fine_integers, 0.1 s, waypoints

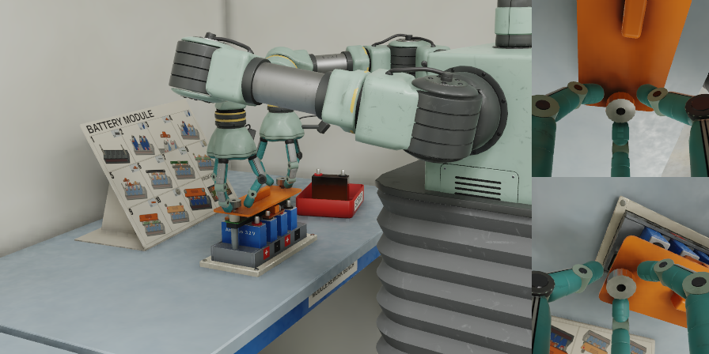R 578 -140 996, 0 0 -100, -3 100 0, 38, tips 0 -27 146, 23 14 146, -23 14 146. L 550 57 995, -1 0 -100, -70 -71 1, 37, tips 0 26 146, 23 -13 147, -23 -13 146. Base. Camera -409 1163 1392, 60 -76 -23, -79 -62 -2
57822,-13972,99569,452,-31378,-36,3777,0,-2702,14604,2309,1356,14618,-2307,1374,14636,54953,5695,99482,29029,-11926,-118,3731,0,2638,14607,2307,-1324,14653,-2344,-1337,14620,0,0,0

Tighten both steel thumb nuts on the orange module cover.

57820,-13930,99568,9096,-30088,-123,3733,0,-2711,14603,2356,1332,14641,-2257,1320,14659,54990,5682,99390,31206,-3471,-82,3726,0,2561,14633,2303,-1309,14649,-2286,-1284,14628,-65,-8,-1
